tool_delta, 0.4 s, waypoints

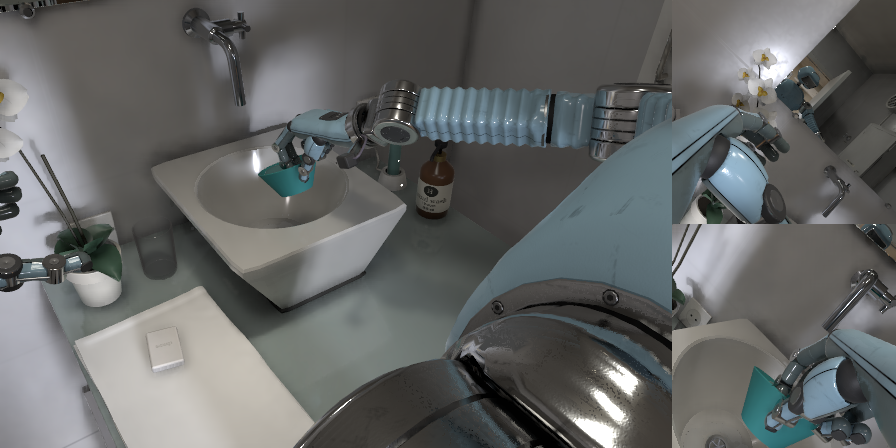R -48 507 844, -7 99 11, -75 -13 65, 0, tips 19 80 126, 24 97 124, 6 94 121, -9 63 72, -20 61 63. L -267 318 426, 68 6 73, 72 13 -68, 108, tips 16 -23 126, 25 -155 127, 7 -155 127, -11 -156 122, -28 -156 103. Camera 753, 1 59 81, 100 -2 0

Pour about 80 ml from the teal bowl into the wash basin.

R501502498512500500500t502518492i499490496m500491495r500501500l501500500 L500500500500500500500
